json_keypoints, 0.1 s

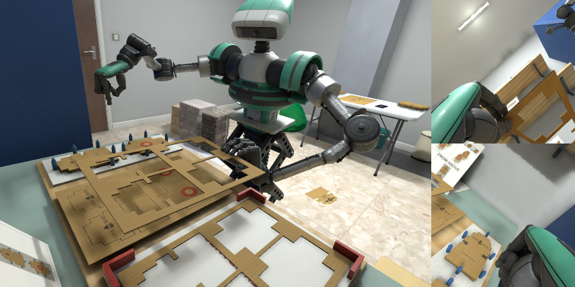R 648 -137 1066, 17 9 -98, 98 10 18, 0, tips 21 44 80, 18 48 125, 6 44 75, -10 40 67, -22 39 60. L 479 233 983, 98 -9 20, 21 16 -96, 0, tips 15 -41 124, 20 -55 125, 4 -53 125, -13 -49 121, -28 -52 109. Base. Camera 944 633 1279, -66 -63 -41, -71 70 8
{"right": {"points": [626.7, -147.8, 1183.3, 637.9, -138.0, 1063.8, 657.4, -136.1, 1067.4], "thumb": [20.7, 44.4, 80.0], "index": [17.6, 47.9, 124.6], "middle": [5.7, 44.0, 74.5], "ring": [-10.3, 40.1, 66.5], "little": [-22.2, 38.7, 59.9]}, "left": {"points": [361.9, 243.3, 959.2, 481.1, 234.2, 973.4, 476.9, 231.0, 992.7], "thumb": [15.1, -40.6, 123.9], "index": [20.3, -54.6, 125.0], "middle": [4.4, -52.8, 124.7], "ring": [-12.6, -49.4, 120.7], "little": [-27.7, -52.0, 108.8]}, "base": [0.0, 0.0, 0.000]}

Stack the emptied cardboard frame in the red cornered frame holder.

{"right": {"points": [626.6, -147.9, 1182.7, 637.7, -138.1, 1063.2, 657.3, -136.1, 1066.9], "thumb": [20.6, 44.5, 80.0], "index": [16.9, 48.3, 125.0], "middle": [5.7, 43.5, 75.2], "ring": [-10.3, 39.8, 66.8], "little": [-22.3, 39.3, 59.6]}, "left": {"points": [364.9, 296.9, 958.7, 484.3, 289.0, 971.9, 480.3, 285.8, 991.2], "thumb": [14.3, -53.7, 118.9], "index": [19.7, -43.3, 120.3], "middle": [4.6, -51.4, 124.2], "ring": [-11.8, -46.9, 119.6], "little": [-27.7, -51.8, 108.8]}, "base": [0.1, -0.1, 0.000]}
